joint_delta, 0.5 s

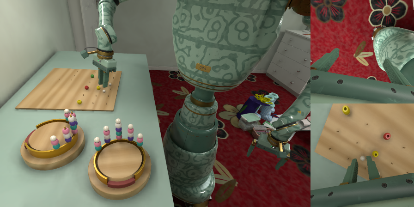R joints 1 76 -33 122 69 -75 79, 308 -389 877, 17 -4 -99, -20 -98 1, 23. L joints -36 35 -15 96 35 -57 37, 88 354 655, -1 1 -100, 0 -100 -1, 110. Torso joints 412. Base. Camera 803 160 1282, -72 -39 -57, -53 85 8

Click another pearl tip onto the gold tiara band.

R495450483451455517475500 B500500500
